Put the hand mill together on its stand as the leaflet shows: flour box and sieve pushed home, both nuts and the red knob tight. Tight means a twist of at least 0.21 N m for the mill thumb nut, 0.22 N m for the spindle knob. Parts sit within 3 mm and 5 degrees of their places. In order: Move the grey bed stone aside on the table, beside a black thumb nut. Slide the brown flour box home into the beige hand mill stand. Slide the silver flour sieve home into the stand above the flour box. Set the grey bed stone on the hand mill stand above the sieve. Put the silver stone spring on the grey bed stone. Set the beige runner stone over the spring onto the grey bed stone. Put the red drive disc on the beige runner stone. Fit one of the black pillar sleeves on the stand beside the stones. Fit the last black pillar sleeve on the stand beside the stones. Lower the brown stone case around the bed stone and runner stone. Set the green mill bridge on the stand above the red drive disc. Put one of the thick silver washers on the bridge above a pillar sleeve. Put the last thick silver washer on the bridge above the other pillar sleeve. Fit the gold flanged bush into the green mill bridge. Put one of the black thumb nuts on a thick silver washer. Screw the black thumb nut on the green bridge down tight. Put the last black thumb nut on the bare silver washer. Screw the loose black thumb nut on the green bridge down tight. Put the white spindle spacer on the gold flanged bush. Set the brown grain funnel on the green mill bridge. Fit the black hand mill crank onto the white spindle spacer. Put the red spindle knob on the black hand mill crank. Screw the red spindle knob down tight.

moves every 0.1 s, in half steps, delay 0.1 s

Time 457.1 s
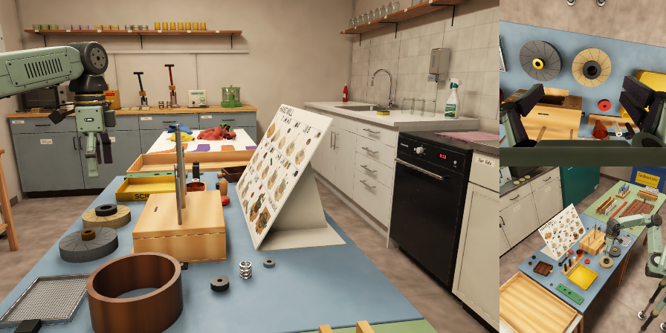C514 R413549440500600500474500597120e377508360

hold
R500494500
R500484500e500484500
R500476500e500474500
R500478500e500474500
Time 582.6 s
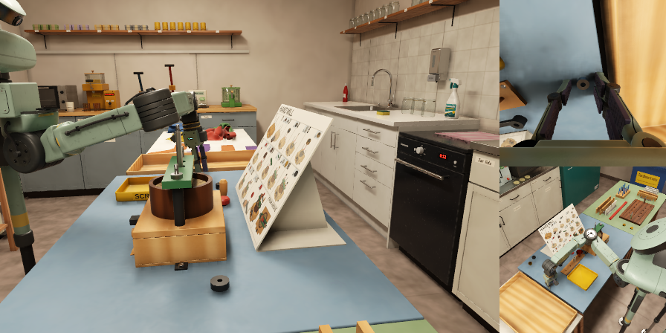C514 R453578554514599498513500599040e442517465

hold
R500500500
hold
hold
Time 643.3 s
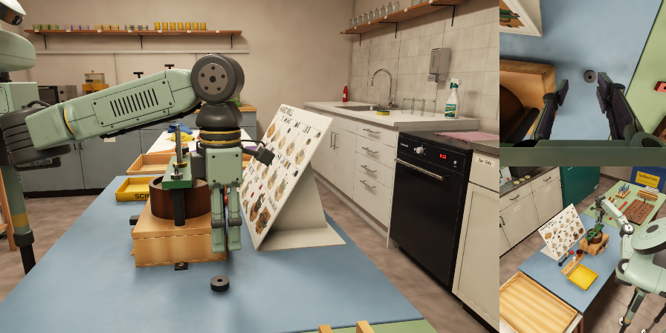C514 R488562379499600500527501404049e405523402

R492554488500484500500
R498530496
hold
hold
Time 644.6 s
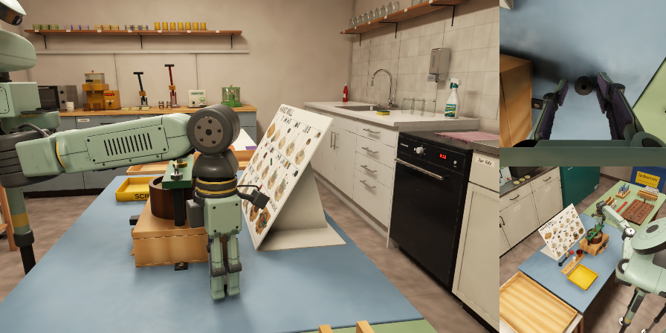C514 R487578376499600500537500407049e401532398

hold
R500500500499500499476
hold
hold
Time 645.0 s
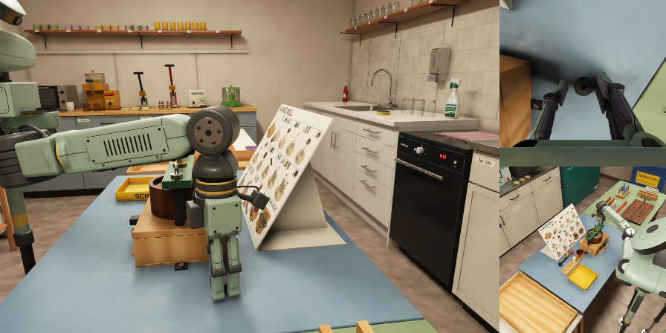C514 R487578376500600500537500407046e401532398

hold
hold
hold
hold
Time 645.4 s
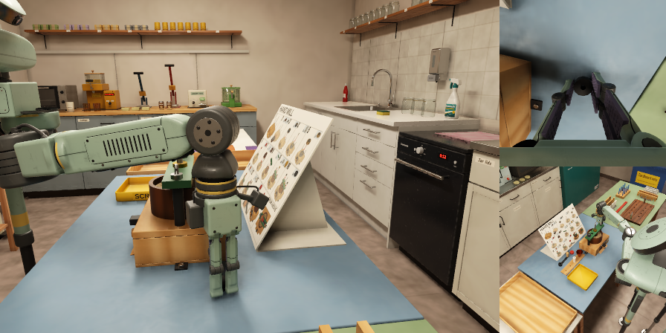C514 R487578376500600500537500407030e400532397

R499500501500500500493
R500500500500500500504
R500500500
hold
hold
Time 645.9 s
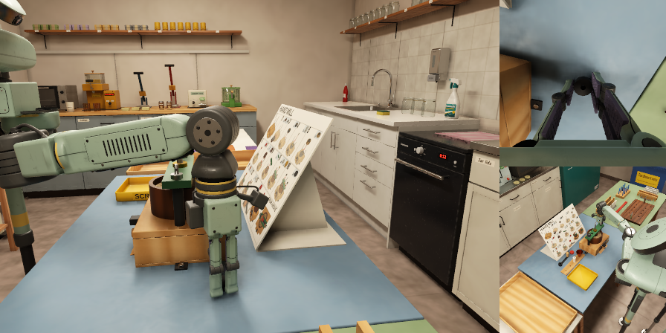C514 R487578376500600500537500407029e400532397

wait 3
R499472501500492500500
R499446501500482500500
R499434504500466500500
R497438506500452500500
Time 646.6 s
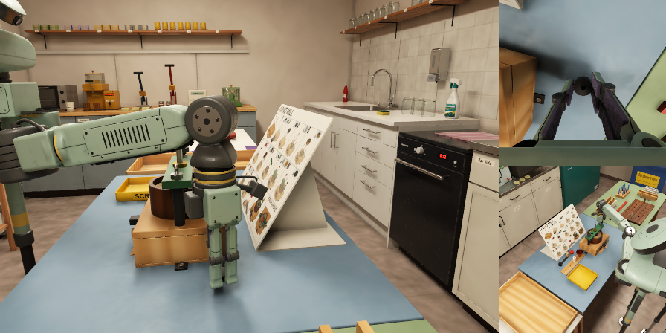C514 R487573376500600500543500410029e401529398

R495444509500444500500
R492446509500440500500
R492450509500440500500
R490452510501440501500
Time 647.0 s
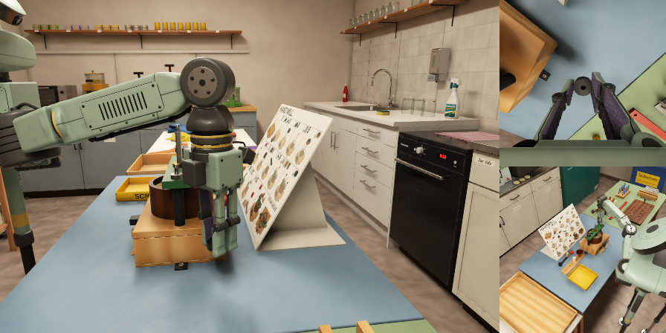C514 R486560378501600500575499434029e401523399

R489454512501438501500
R489458512500438500500e490468505
R488460513500440500500
R486460515500440500500
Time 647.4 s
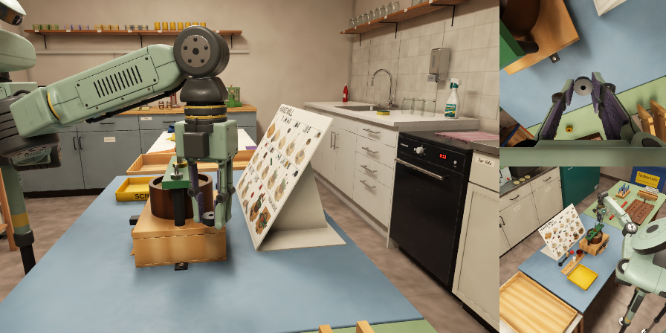C514 R483549380501600500598499479029e399515401

R485462519500438500500
R484462520500438500500
R484462520500438500500
R481464520500440500500
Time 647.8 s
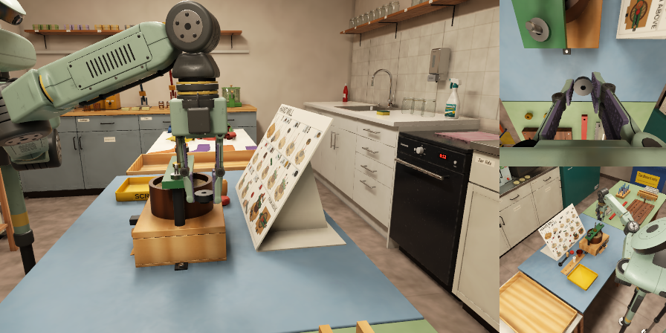C514 R480542384501600500598499519029e397513401

R480464525500438500500
R477466528499440501500
R474468531500440503500
R473470532501440501500
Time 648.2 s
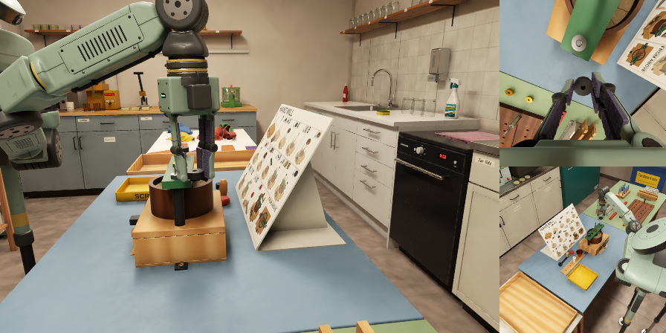C514 R476534389501600500579500561029e394509400

R470474535501444501500
R467482538500450500500
R470496535500464500500e468496490
R474506528501478501500e469492493
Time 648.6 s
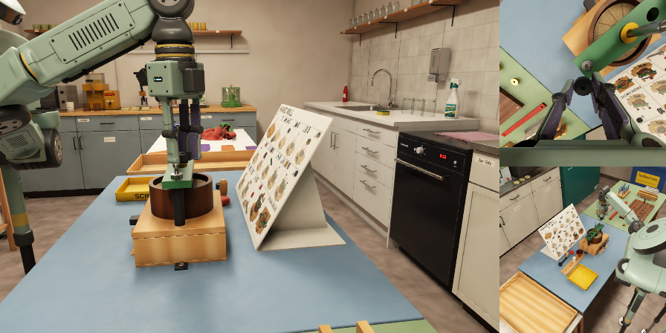C514 R469529397501600500548500588029e389508398

R486506515501492501500e483492498
R496502507
hold
hold
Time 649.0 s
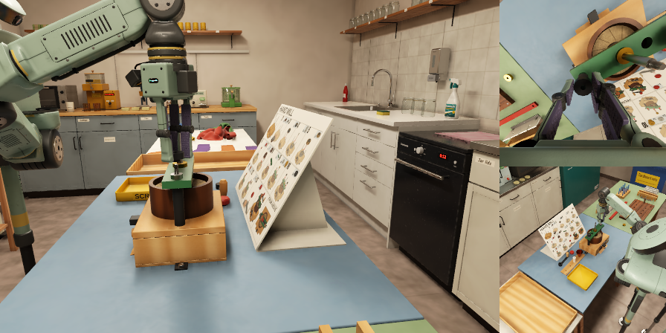C514 R466529401500600500539500592029e384507397

R500506500501500501500
R501512501
R501518501
R500518500
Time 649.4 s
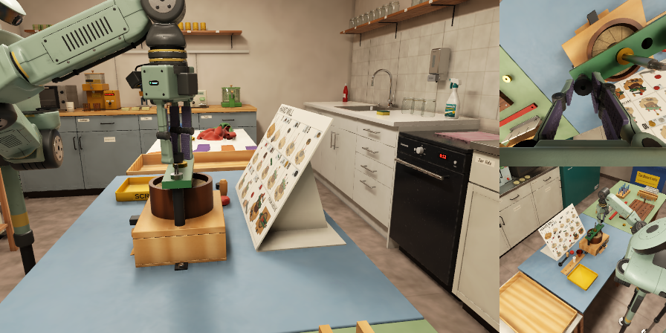C514 R466531401500600501539500592029e384507397

R499520501
R500514500500508500500
R500506500500548500500
R499502501500592500500
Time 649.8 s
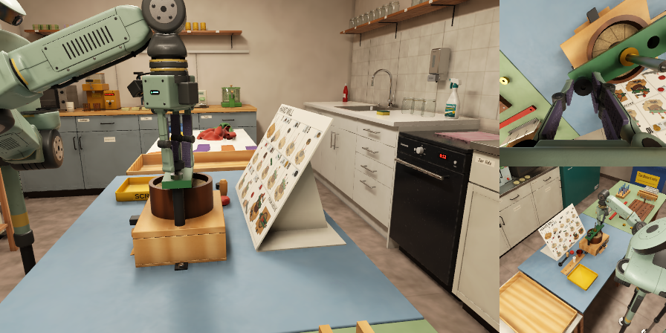C514 R466534401500600501541500591029e384509396

R500500503499616501500
R500500503499618501500e496488504
R500500503500618500500e500498500
R500500503500618500500e501502499
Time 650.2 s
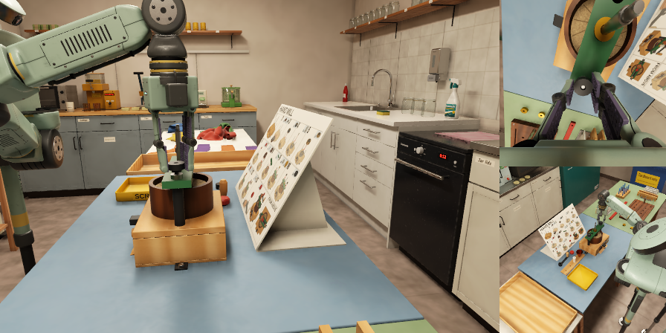C514 R466534401500600500593500536029e382506397

R500500503500620500500e503502500
R501500501501620501500
R500500500501618501500e501498501
R500500500500618500500e503506497
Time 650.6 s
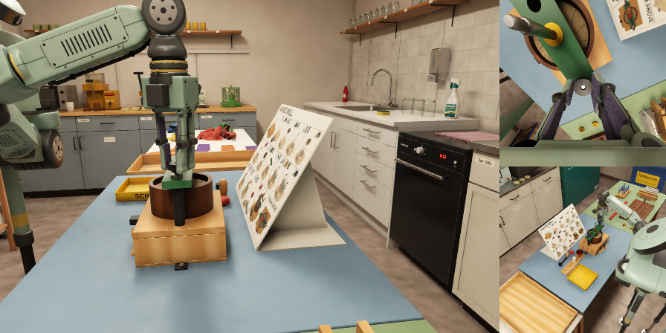C514 R466534401500600501582500442029e382506397

R500500500499620501500e504506498
R500500500500620503500
R500500500501618501500e501498501
R500500500500622500500e501504499
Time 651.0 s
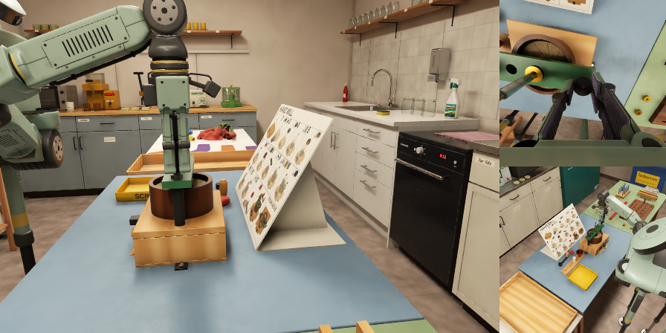C514 R466534401500600500519500402029e383506397

R500500500500622500500e501504499
R500500500500620500500e500498500
R500500500499620501500e501498501
R499500501499620501500e500500500
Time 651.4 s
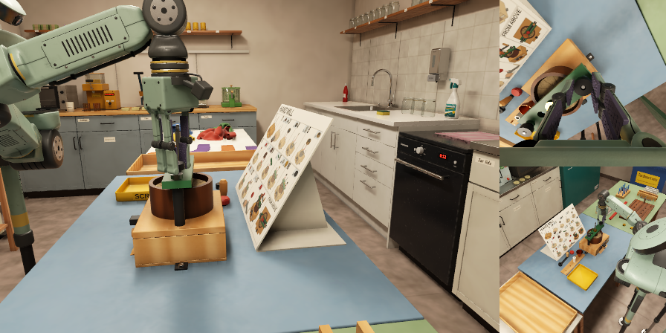C514 R467535401500600500435500424029e383506397

R499500501500618500500e501504499
R499500501501618501500
R499500501501618501500e500500500
R499500501500620500500e500504497
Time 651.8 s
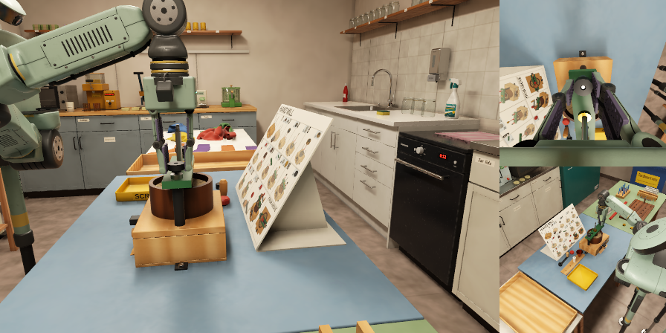C514 R466535401500600500400500503029e382506397

R499500501501618501500e501504499
R499500501501610501500e500500500
R499500501500570500500
hold
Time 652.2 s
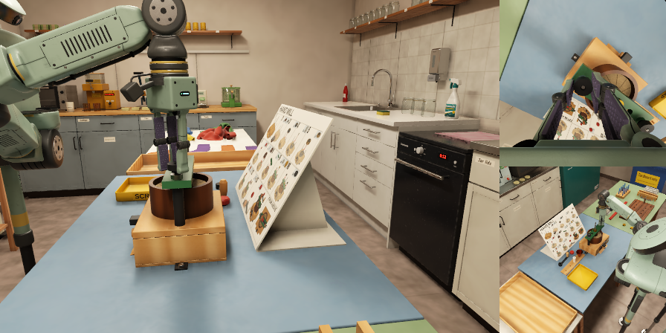C514 R466535401500600500437500578029e382507397

hold
hold
R499500501500450500511
R500500503500400500500
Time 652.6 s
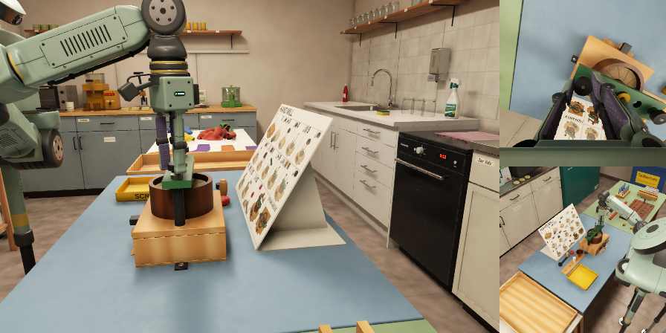C514 R466535401500600500444500583029e382507397

R500500503500378500500e504508498
R500500500500378500500e504500501
R501500499500380500500
R503500500500380500500e500496503
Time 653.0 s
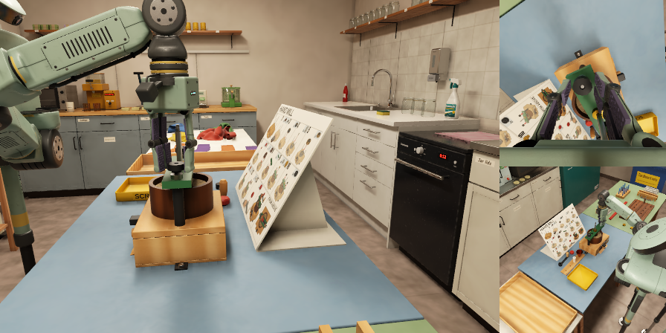C514 R466535401500600500402500519040e383508396

R501500501500380500500
R499498501500380500500e501502499
R499502501500380500500e497498500
R499500501501378499500
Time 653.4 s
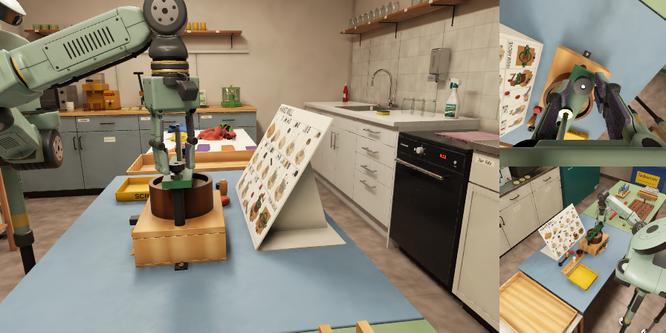C514 R466535401500600500423500436040e384508396

R499500501501378499500e497496500
R500500500500380500500e499494501
R500500500500380500500
R500500500500378500500e500500500
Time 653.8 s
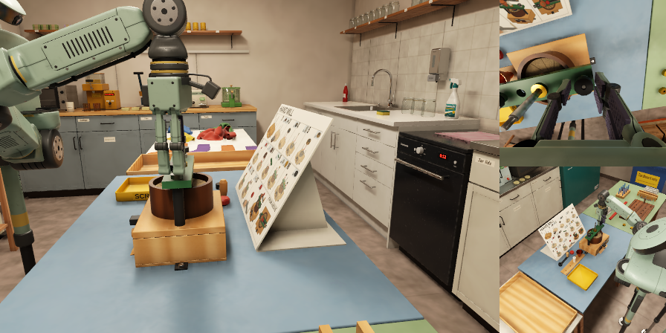C514 R466535401500600500502500400040e383508397

R500500500500380500500e496494502
R497500500500380500500e499500499
R500502500501380499500e497498500
R500500500501378499500
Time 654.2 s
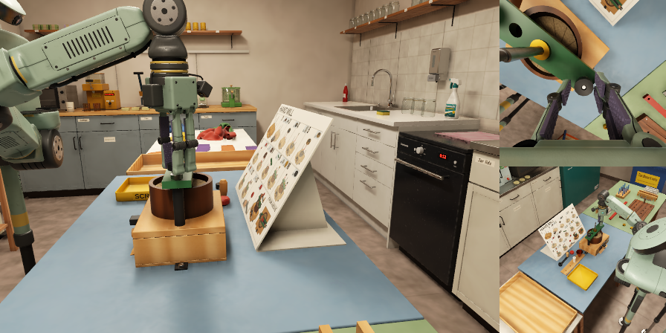C514 R466535401500600500579500439040e383508396

R499498499500380500500e500502500
R499500499500382500500e499496501
R500500500500380500500
R500500500500378500500e499496501
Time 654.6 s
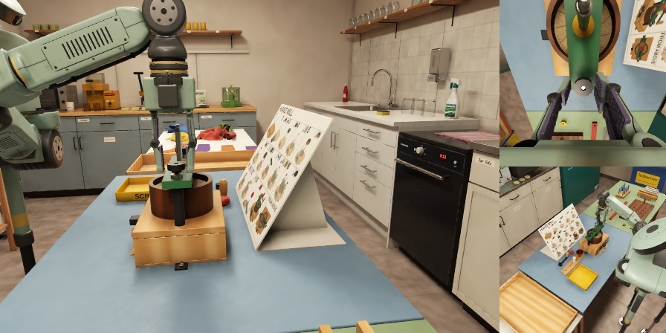C514 R466535401500600501594500534040e383509396

R501500499500380500500
R499500499500394500485e501504499
R500502500500476500500
R500500500500570500500
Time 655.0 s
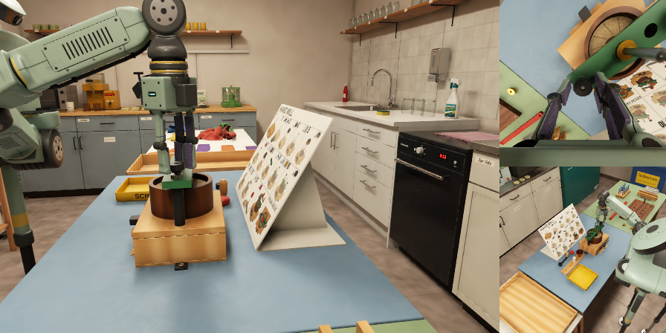C514 R466535401500600500546500589039e383509396

R500498500500612500500e494488503
R500498500500620500492e496494502
R500498500500620500500
R500498500499618501500e499498501
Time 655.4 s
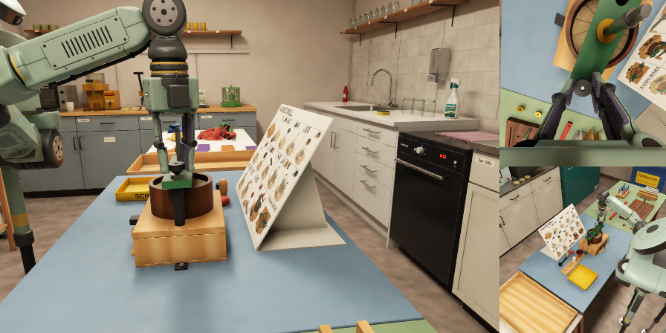C514 R466535401500600501591500541029e382507397

R500498500499622501504e501506499
R499498501500620500500e501502499
R497498500500620500500e500500500
R497498500500622500500e501498501
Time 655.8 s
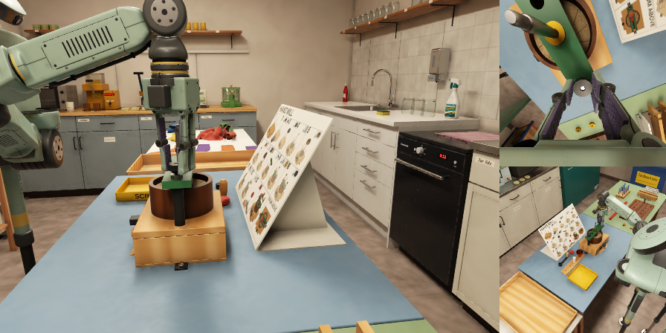C514 R466535401500600500589500455029e382507397

R497498500500620503500e501500501
R497500500500622503500e503500500
R499500501500618500500e500498500
R499500501500622500500e499496501
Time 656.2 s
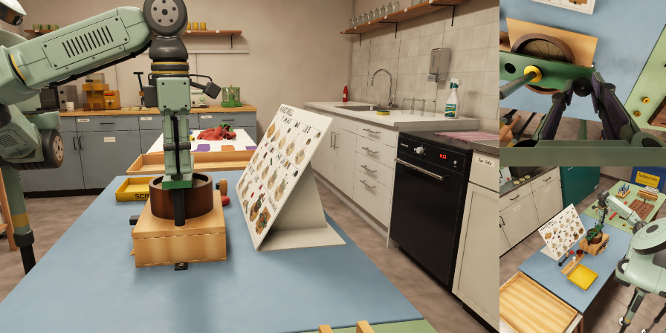C514 R467535401500600500521500402029e383507397

R499500501501622501500e501500501
R499500501501620501500e501504499
R499500501499618501500e500500500
R499500501499620501500e500498500
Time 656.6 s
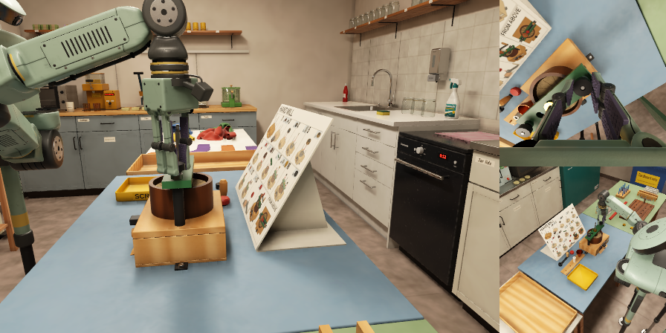C514 R466535401500600501436500423029e382507397

R499500501500620500500e500500500
R499498501500618500500e503502500
R499498501501620501500e501500501
R499500501500620500500e500498500
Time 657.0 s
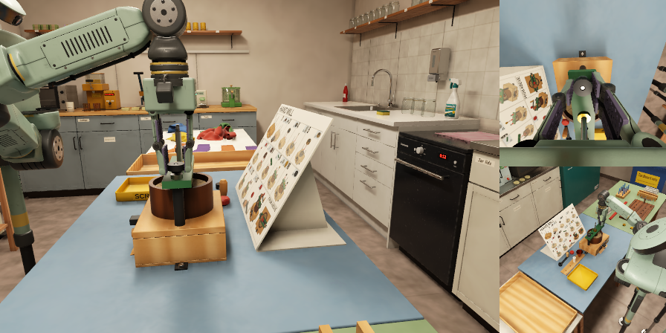C514 R466535401500600500400500502029e382507397

R499498501500620500500e500500500
R499498501500614500500e501504499
R499498501500572500500
R500498500501526501500
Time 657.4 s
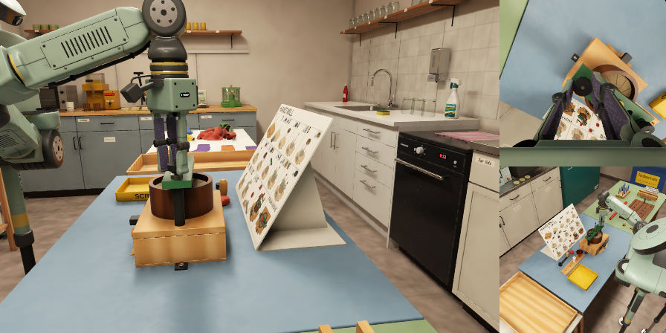C514 R466535401500600500437500578029e382507397

hold
R500498500500500500500
R500498500500492500511
R500498500500450500500
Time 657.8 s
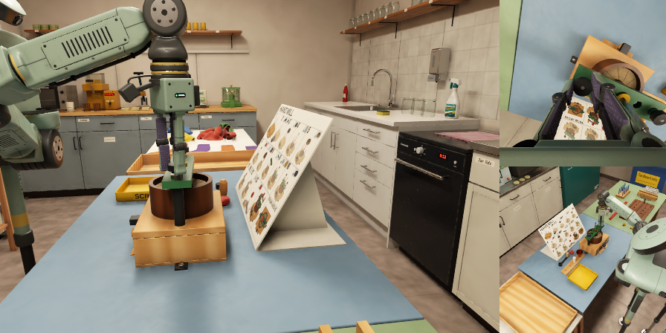C514 R466535401499600500447499584029e382507397

R500500500501404499500e503506497
R501502501501382499500e501504499
R501502501500380500500
R501500501500378500500e501500501
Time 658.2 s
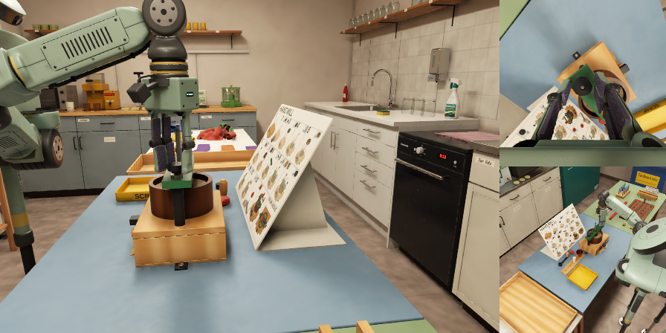C514 R466535401500600501409500542040e383508396

R500500500500382500500
R500498500500382500500e500500500
R501500501501380499500e496492502
R501500501501380499500
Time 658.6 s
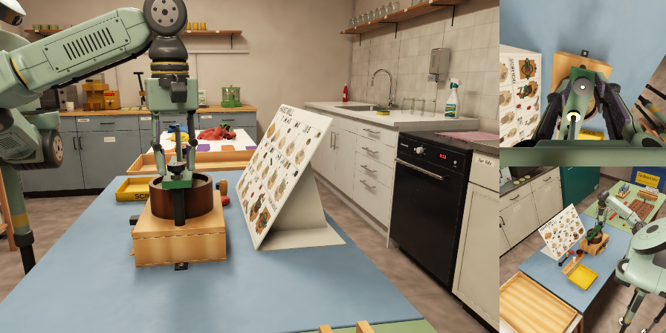C514 R466535401499600500411500454040e383508396

R499500501500378500500e501506499
R500502500500378500500e497498500
R499500501500380500500
R497498500501380499500e494496500
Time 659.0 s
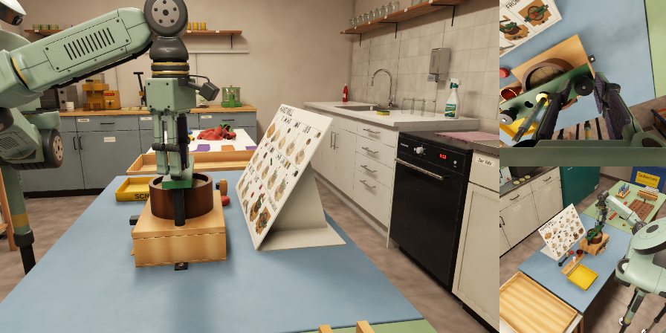C514 R466535401499600500480500402040e383508396

R500500500501380499500
R500500500500380500500e501506499
R500500500500380500500e499496501
R497500500500378500500
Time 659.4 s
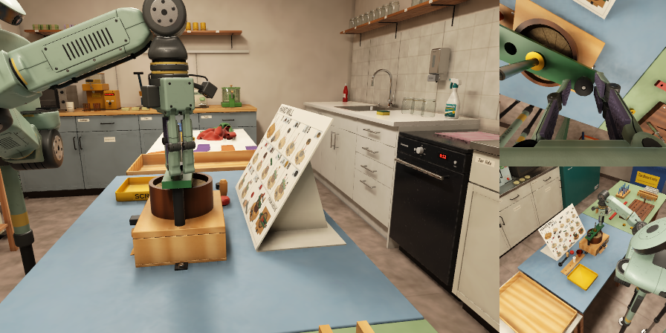C514 R466535401500600501563501422040e383509396

R497500500500378500500e499502499
R500500500500378500500e496494502
R500500500501378499500
R499500499501378499500e499502499
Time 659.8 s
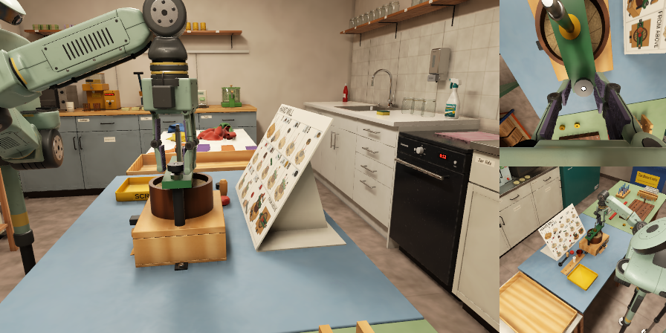C514 R466535401500600500600500501040e383508396

R500500497500382500500e497494503
R500500497500378500500
R501500499500396500485
R500500500500476500500
